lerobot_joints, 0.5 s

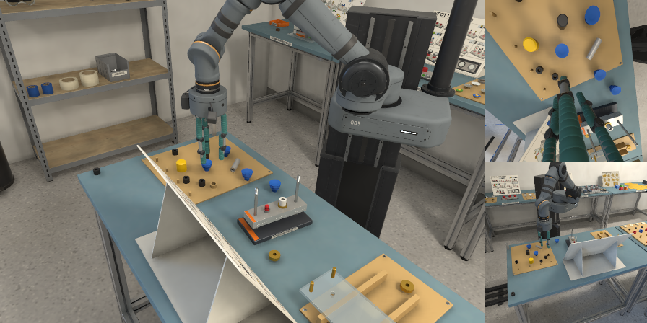R joints 9 75 42 103 -11 41 11, 253 -400 109, 0 1 -100, -96 27 0, 47. Torso joints 866. Base. Camera 1089 20 678, -79 -30 -54, -37 93 2
{"j1.pos": 9.0, "j2.pos": 75.2, "j3.pos": 42.3, "j4.pos": 103.0, "j5.pos": -10.6, "j6.pos": 41.0, "j7.pos": 10.8, "grip.pos": 37, "t1.pos": 866.0, "forward.pos": 0.0, "left.pos": 0.0, "turn_left.pos": 0.0}

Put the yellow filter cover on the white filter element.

{"j1.pos": 25.4, "j2.pos": 61.9, "j3.pos": 52.6, "j4.pos": 83.2, "j5.pos": -13.4, "j6.pos": 51.5, "j7.pos": 4.6, "grip.pos": 37, "t1.pos": 866.0, "forward.pos": 0.0, "left.pos": 0.0, "turn_left.pos": 0.0}
